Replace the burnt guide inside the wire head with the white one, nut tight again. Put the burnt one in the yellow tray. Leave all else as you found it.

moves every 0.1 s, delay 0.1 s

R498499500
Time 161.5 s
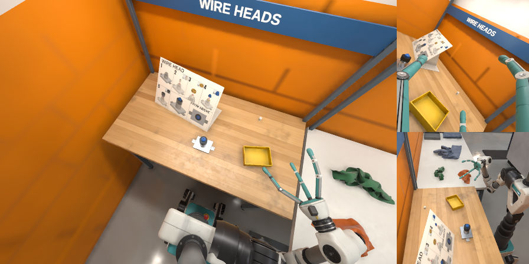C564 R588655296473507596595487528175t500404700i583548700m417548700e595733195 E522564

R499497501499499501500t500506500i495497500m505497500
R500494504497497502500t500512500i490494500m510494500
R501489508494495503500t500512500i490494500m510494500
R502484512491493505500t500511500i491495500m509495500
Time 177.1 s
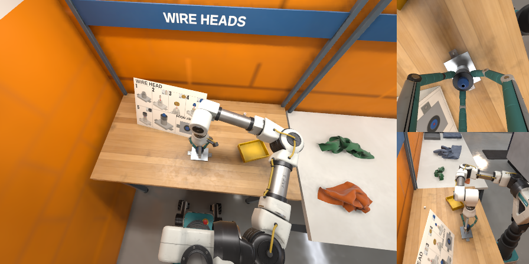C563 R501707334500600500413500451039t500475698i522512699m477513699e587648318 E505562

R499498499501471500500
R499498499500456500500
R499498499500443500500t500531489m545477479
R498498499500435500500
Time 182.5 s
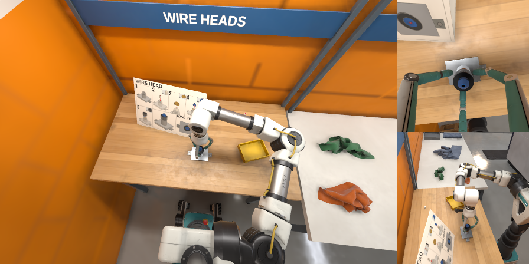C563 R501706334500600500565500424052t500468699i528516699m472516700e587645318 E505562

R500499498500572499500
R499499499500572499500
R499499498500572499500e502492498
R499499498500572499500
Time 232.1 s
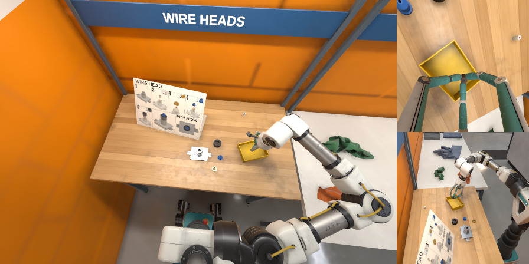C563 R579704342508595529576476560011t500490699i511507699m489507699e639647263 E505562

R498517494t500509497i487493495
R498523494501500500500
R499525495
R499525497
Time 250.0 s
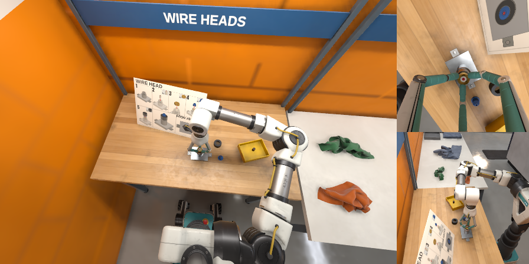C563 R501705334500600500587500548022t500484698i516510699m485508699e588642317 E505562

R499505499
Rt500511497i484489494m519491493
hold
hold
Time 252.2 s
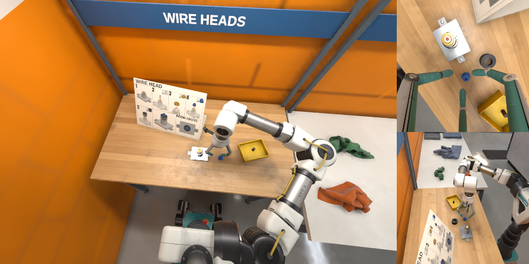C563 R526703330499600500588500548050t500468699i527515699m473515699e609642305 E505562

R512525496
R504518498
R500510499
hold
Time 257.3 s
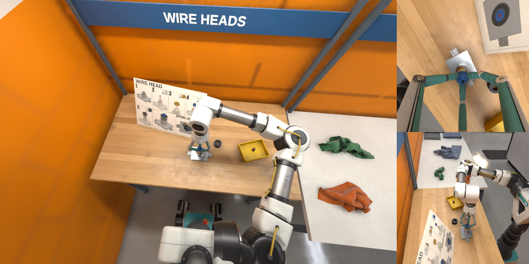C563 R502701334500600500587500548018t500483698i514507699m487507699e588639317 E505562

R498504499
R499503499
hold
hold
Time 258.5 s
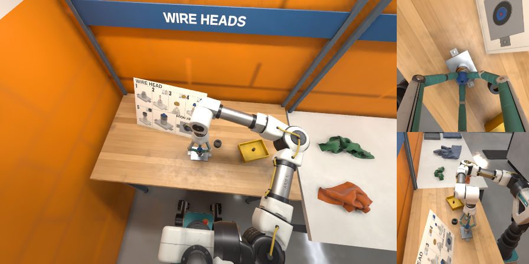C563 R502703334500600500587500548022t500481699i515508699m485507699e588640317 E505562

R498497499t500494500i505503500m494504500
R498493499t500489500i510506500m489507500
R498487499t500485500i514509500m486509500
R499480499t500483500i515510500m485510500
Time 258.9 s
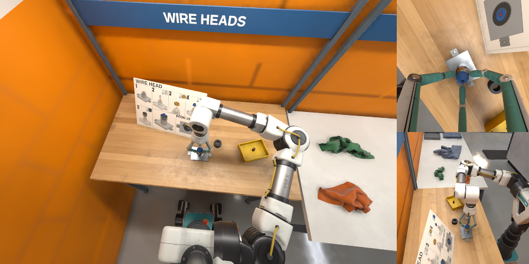C563 R501702334500600500588500548042t500471699i524513699m476513699e588640317 E505562

R501474500i511507500m489507500
R508474504t500495500
R516478510
R527488517
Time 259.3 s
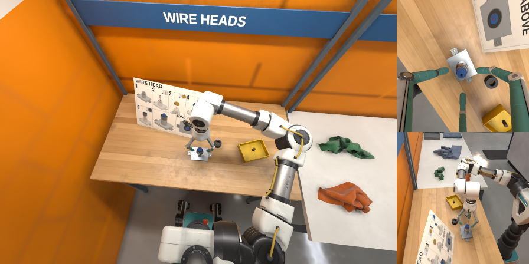C563 R503694335500600500587500548072t500457699i537521699m463521699e588636316 E505562

R536499522
R542511526e530509485
R544522527
R539530523
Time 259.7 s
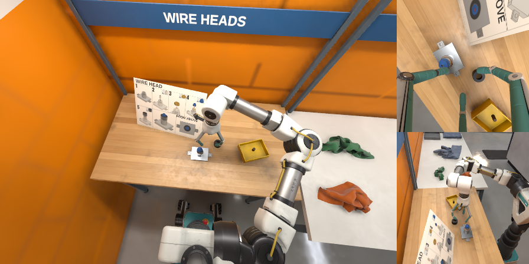C563 R516694343500600500588500548072t500457699i537521699m463521699e596637313 E505562

R531536519
R521536512
R512532508
R505524503
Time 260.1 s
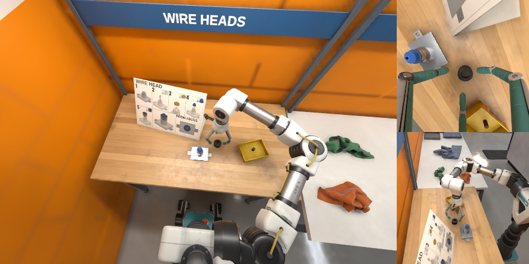C563 R526707350500600500587501548072t500457699i537521699m463521699e603644309 E505562

R501517501
R500509499
R499503499
hold
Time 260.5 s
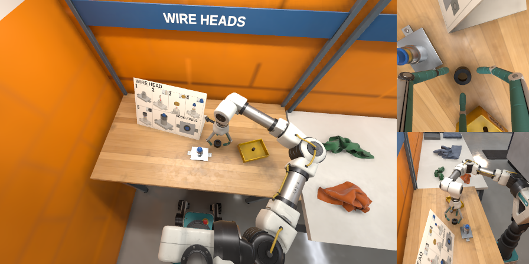C563 R527713351500600500587500548072t500457699i537521699m463521699e605648308 E505562

hold
hold
R499506498t500502500i498499500m502499500
R500513497t500505500i496498500m504498500
R500518496m504498500
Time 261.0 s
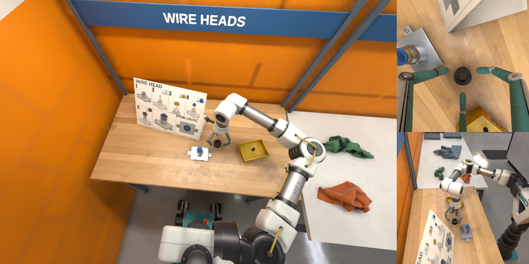C563 R527714351500600500587500548070t500459699i536521699m464520699e605648308 E505562

R500517497t500505500i496498500m504498500
R499512498t500504500i496498500m504498500
R499507499t500504500i496498500m504498500
R499503499t500504500i496498500m504498500
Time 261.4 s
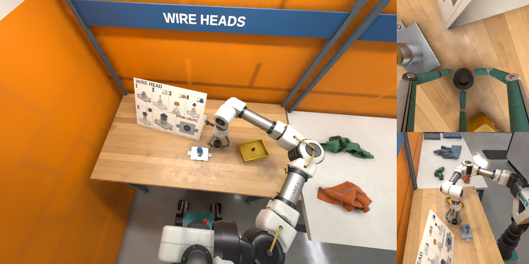C563 R527720350500600500588500548058t500465699i531518699m469518699e605651308 E505562

Rt500504500i496497500m504498500
Rt500504500i496497500m504498500
Rt500504500i496497500m504497500
Rt500504500i496498500m504497500
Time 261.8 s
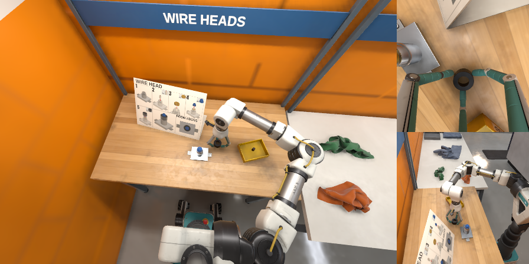C563 R527720350500600500588500548047t500470699i526515699m474515699e606651308 E505562

Rt500504500i500501500m504498500
Rt500504500i500501500m500501500
Rt500503499i494496498m506497498
Rt500511497i483490495m516490495
Rt500518494i475485491m526484490
Rt500520494i474485491m527484490
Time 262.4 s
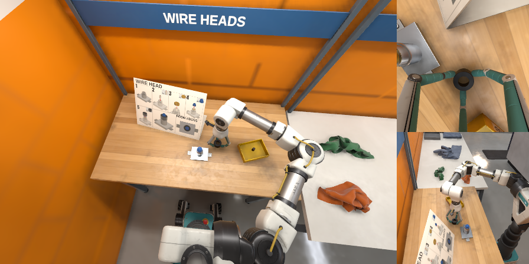C563 R527721350500600500588500548041t500474699i524514699m476514699e606651308 E505562

Ri474486491
Rm526483490
hold
hold
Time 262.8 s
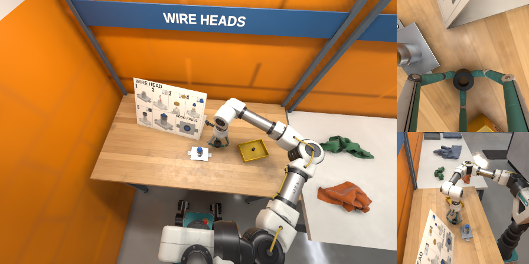C563 R527721350500600500588500548040t500475698i523514699m477514699e606651308 E505562

R499492499
R498485499500499500500
R497473499500493500500
R496465497500485500500
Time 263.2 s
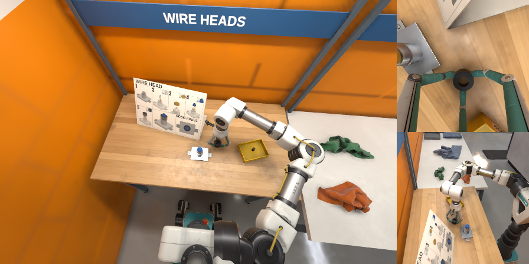C563 R527719350500600500587500549040t500475698i523514699m477513699e605651308 E505562

R492457495500469500500
R487453492500455500500e492480504
R480455489500442500500e488479506
R475459486500437500500
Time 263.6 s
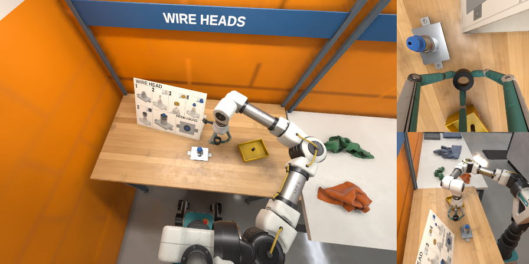C563 R525706349500600500568500573040t500475698i523514699m477513699e603645309 E505562

R470465482500434500500
R466471480500434500500
R463479477500436500500
R461487477500441500500
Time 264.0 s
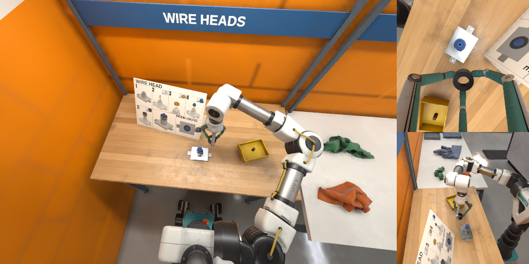C563 R516693343500600500497500600040t500475698i523514699m477513699e597639312 E505562

R463497477500451500500
R468506481500462500500i475487491m526482490e481504510
R478517487500477500500e488509507
R488523493e498512503
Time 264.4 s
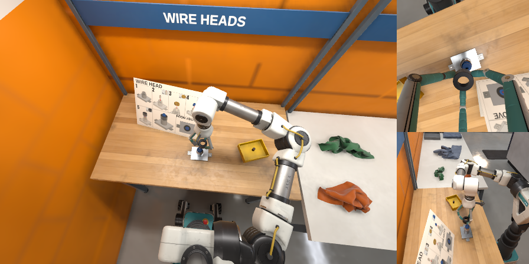C563 R504691336500600500439500579040t500475698i523514699m477513699e588639317 E505562

R496523496m526483490
R499517498
R500509499
R499503499
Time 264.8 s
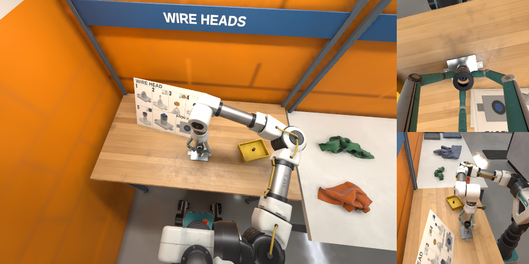C563 R501699334500600500432500573040t500475698i523514699m476513699e587642318 E505562

hold
hold
hold
R498501499
R498503499
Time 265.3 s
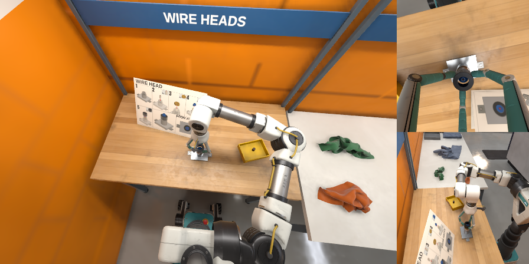C563 R501700334500600500432500573040t500475698i523514699m476513699e587643318 E505562

R498505499
R499505499
R499505499
R499505499
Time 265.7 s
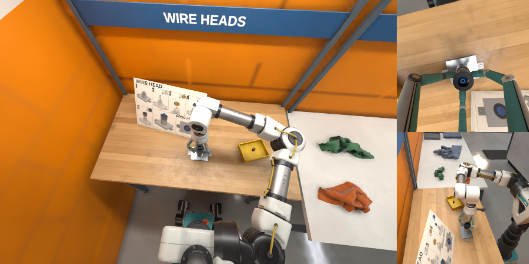C563 R501702334500600500432500573040t500475698i523514699m476513699e587644318 E505562

R499505499
R499505499
R499505499
R499505499
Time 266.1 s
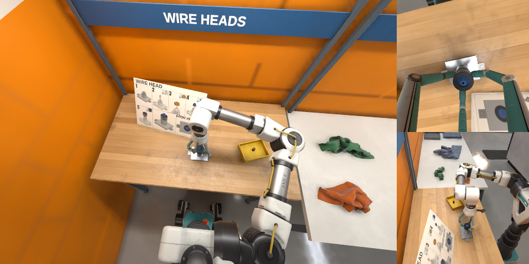C563 R501704334500600500432500573040t500475698i523514699m476513699e587645318 E505562

hold
hold
Rt499519494i476486492m526484490
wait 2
R499500499500505500500
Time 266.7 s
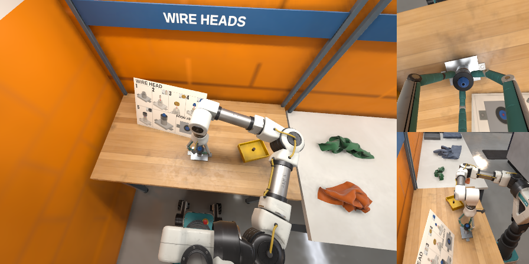C563 R501705334500600500432500573040t500475698i522514699m476513699e587646318 E505562

R499500499500513500500
R499500499500524500500
R498500499500534500500
R498500499500548500500
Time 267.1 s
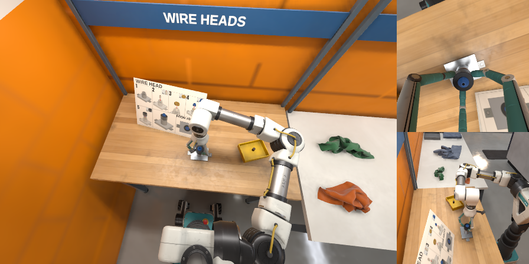C563 R501705334500600500446500584040t500475698i523513699m476513699e587646318 E505562

R498500499500560500500e501496499
R498500499500568500500
R498500499500571500500
R498500499500571500500
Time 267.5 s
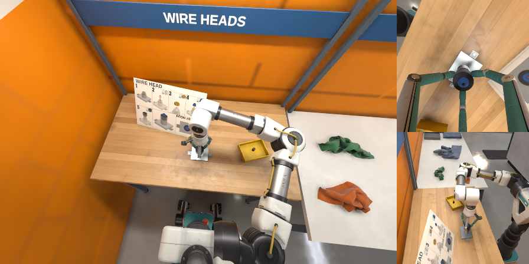C563 R501705334500600500514500599040t500475698i523513699m476513699e587645318 E505562

R498500500500571500500e503494498
R498500500500571500500
R499500500500571500500
R499500500500571500500
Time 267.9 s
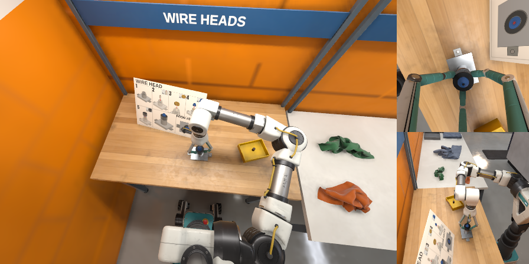C563 R501706334500600500584500555040t500475698i523514699m476513699e587642318 E505562

R499500500500571500500
R499500500500571499500t499519494i477487492e503493498
R499500500500571500500
R499500500500571500500
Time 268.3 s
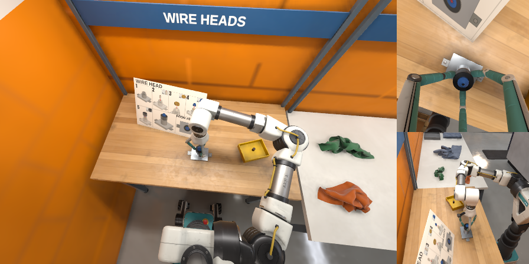C563 R501706334500600500596500473040t500475698i523513699m477513699e587640317 E505562

R500500499500571500500
R500500499500571500500
R499500499500571499500e503490497
R499500499500571499500t499519495i477488493m526482490
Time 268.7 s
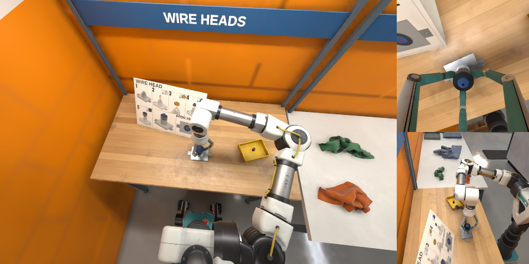C563 R501706334500600500542500409040t500475698i523513699m477513699e588638317 E505562

R499500499500571499500
R500500499500571500500
R500500499500571500500
R500500498500571500500
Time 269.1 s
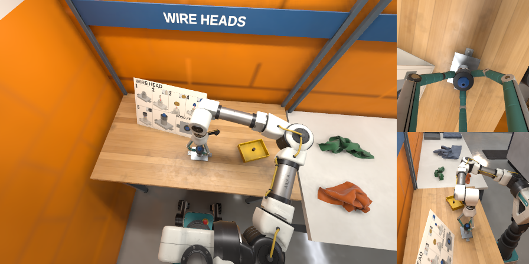C563 R501706334500600500460500409040t500475698i523513699m477513699e588634316 E505562

R499500498500571500500e500489497
R499500498500571500500
R499500498500567500500
R499500498500548500500t499519495i477489493m525482491
